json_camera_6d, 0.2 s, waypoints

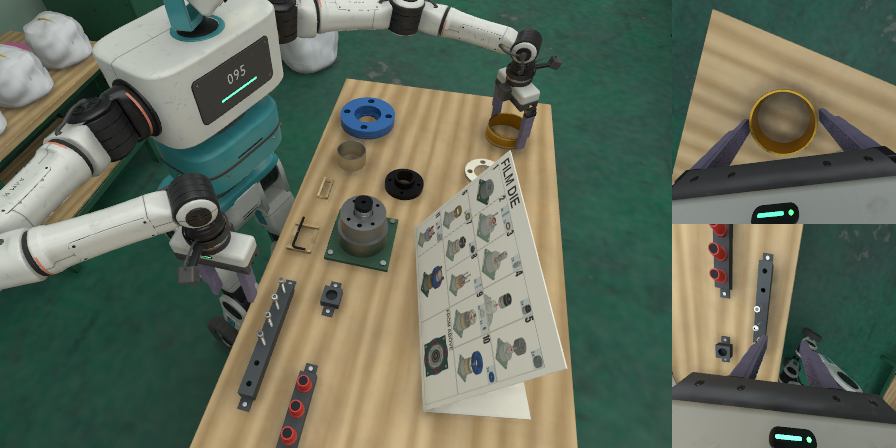R -192 125 791, 3 61 79, -97 -18 17, 60. L 493 -273 1201, 16 58 80, 26 76 -60, 128. Base. Camera 824, -3 -61 -79
{"right": {"position": [-0.192, 0.125, 0.791], "rotation": [-0.251, 0.771, -0.586, -0.968, -0.184, 0.173], "gripper": 0.060}, "left": {"position": [0.493, -0.273, 1.201], "rotation": [0.952, -0.303, 0.028, 0.260, 0.760, -0.596], "gripper": 0.128}, "base": [0.000, 0.000, 0.000]}

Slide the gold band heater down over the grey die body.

{"right": {"position": [-0.192, 0.125, 0.791], "rotation": [-0.251, 0.771, -0.586, -0.968, -0.184, 0.173], "gripper": 0.060}, "left": {"position": [0.493, -0.273, 1.201], "rotation": [0.952, -0.304, 0.027, 0.260, 0.760, -0.596], "gripper": 0.108}, "base": [0.000, 0.000, 0.000]}
